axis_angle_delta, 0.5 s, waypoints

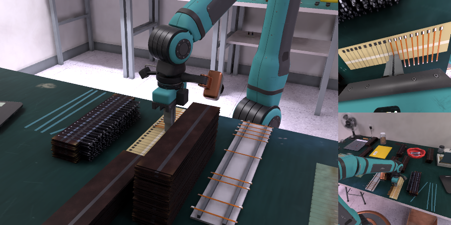R 436 -186 15, 0 0 -100, -100 6 0, 2. Camera 1165 100 470, -82 -33 -47, -37 93 1

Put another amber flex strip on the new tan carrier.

position: 0.0 0.0 0.0; rotation: -0.41 0.72 -0.56 0.1; gripper: 1.0
